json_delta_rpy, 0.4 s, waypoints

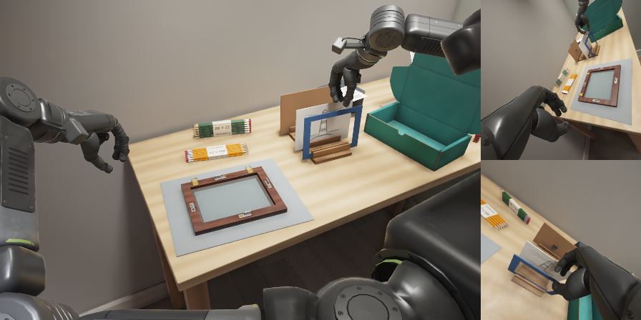R 560 -245 172, -8 2 -100, 98 -16 -9, 17, tips 15 31 125, 24 63 125, 6 63 125, -10 40 66, -21 39 59. L 551 343 209, 10 -15 -98, -54 82 -18, 17, tips 15 -31 124, 23 -63 125, 6 -62 125, -10 -40 66, -22 -39 60. Base. Camera -43 396 608, 70 -39 -60, -50 -87 -2

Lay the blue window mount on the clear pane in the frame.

{"right": {"position": {"x": -0.6, "y": -0.7, "z": -33.8}, "rotation": {"roll": -0.2, "pitch": -0.5, "yaw": 0.4}, "thumb": {"thumb_x": -0.1, "thumb_y": 0.1, "thumb_z": 0.0}, "index": {"index_x": 0.0, "index_y": 0.1, "index_z": 0.0}, "middle": {"middle_x": 0.0, "middle_y": -0.2, "middle_z": 0.1}, "ring": {"ring_x": 0.0, "ring_y": 0.0, "ring_z": 0.2}, "little": {"little_x": 0.2, "little_y": 0.0, "little_z": -0.7}}, "left": {"position": {"x": 0.0, "y": 0.4, "z": -0.1}, "grip": 0.17, "thumb": {"thumb_x": 0.1, "thumb_y": 0.2, "thumb_z": 0.0}, "index": {"index_x": 0.0, "index_y": -0.1, "index_z": 0.0}, "middle": {"middle_x": 0.0, "middle_y": 0.7, "middle_z": 0.1}, "ring": {"ring_x": 0.0, "ring_y": 0.0, "ring_z": -0.2}, "little": {"little_x": 0.6, "little_y": 0.4, "little_z": -0.1}}}
